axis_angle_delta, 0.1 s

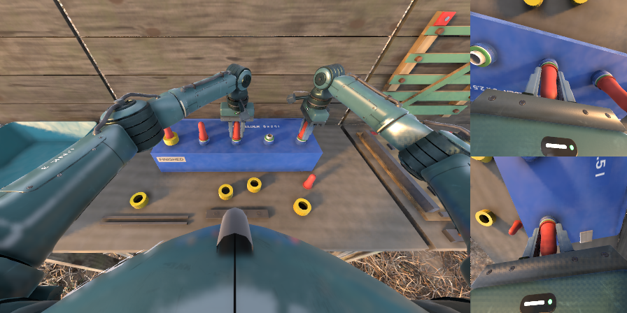R 580 -266 166, 0 1 -100, 100 1 0, 30. L 580 -6 165, 1 1 -100, 0 100 1, 30. Base. Head 0 48. Camera 108 0 555, 67 0 -74, 0 -100 0

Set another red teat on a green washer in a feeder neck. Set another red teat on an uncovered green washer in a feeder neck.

right position: 0.0 0.0 -0.4; gripper: 2.5
left position: 0.0 -0.1 0.0; gripper: 2.6
head: 0.0 -0.1
